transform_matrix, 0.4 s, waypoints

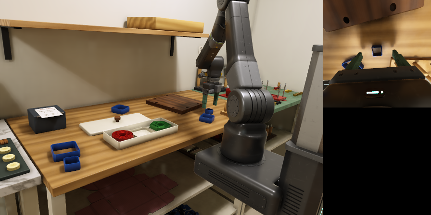R 431 -295 913, 0 0 -100, 4 -100 0, 90. Base. Camera -310 741 1270, 70 -65 -30, -66 -75 6
matrix: 0.999 0.041 0.003 0.431 0.041 -0.999 0.004 -0.295 0.003 -0.003 -1.000 0.913; gripper: 0.090
base: 0.000 0.000 0.000

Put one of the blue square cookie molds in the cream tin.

matrix: 0.999 0.047 0.001 0.431 0.047 -0.999 0.005 -0.295 0.002 -0.005 -1.000 0.887; gripper: 0.050
